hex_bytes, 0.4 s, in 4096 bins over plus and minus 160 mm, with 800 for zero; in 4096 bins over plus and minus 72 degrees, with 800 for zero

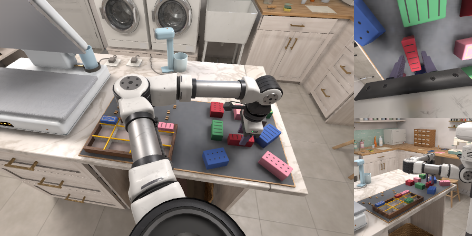R 247 517 361, 0 100 1, 13 -1 99, 44. Base. Head 9 49. Camera 1450, 0 75 66, 100 0 0

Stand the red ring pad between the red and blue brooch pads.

80180682D801801800FCB800800800800800
